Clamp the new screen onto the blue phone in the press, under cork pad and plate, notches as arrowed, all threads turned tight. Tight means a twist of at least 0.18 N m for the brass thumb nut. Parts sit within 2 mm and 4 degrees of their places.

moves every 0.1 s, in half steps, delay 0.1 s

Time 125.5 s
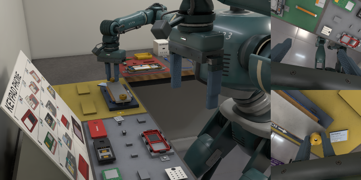C521 R473608555499600500410499543025e524549611 L529560391500600499456501590110e595525363

hold
R500500500500472500511
R500500500500442500500
R500500500500412500500
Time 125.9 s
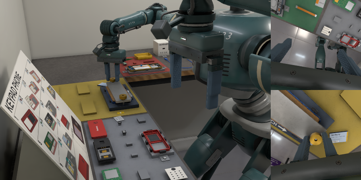C521 R473608555499600500405499531035e524549611 L529560391500600499456501590110e595525363

R500500500500394500500
R500500500500386500500
R500500500500384500500
R500500500500384500500
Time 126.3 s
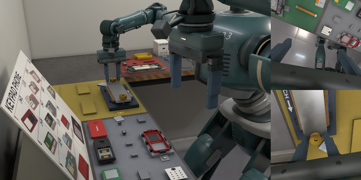C521 R473608555500600500409500458036e524549611 L529560391500600499457501590110e595525363

R500500500500384500500e498504498
R500500500500384500500
R500500500500384500500
R500500500500384500500
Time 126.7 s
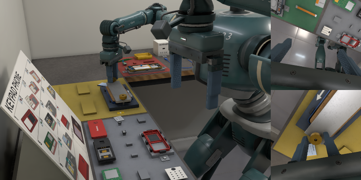C521 R473608555500600501469501405036e523549611 L529560391500600499456501590110e595525363

R500500500500382500500
R500500500500384500500e500508502
R500500500500382500500
R500500500498384500500
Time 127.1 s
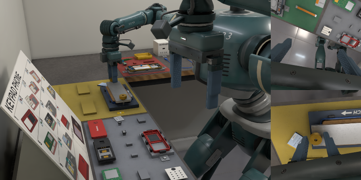C521 R473608555499600501550501413036e523550611 L529560391500600499457501590110e595525363

R500500500500382498500
R500500500500382500500
R500500500500382500500
R500500500500384500500
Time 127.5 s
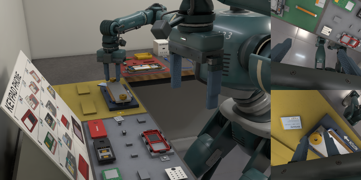C521 R473608555499600501598501479036e523550611 L529560391500600499457501590110e595525363

R500500500500382500500
R500500500500384500500e500506500
R500500500500382498500
R500500500500384498500
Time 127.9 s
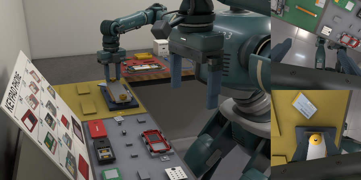C521 R473608555499600501581500558036e524550611 L529560391500600499456501590110e595525363

R500500500500384500500
R500500500500384500500
R500500500500386500500
R500500500500402500500
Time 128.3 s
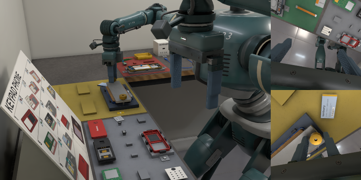C521 R473608555500600501512499599036e524550611 L529560391500600499456501590110e595525363

R500500500500428500481
R500500500500484500500
R500500500500540500500e500508502
R500500500500582500500
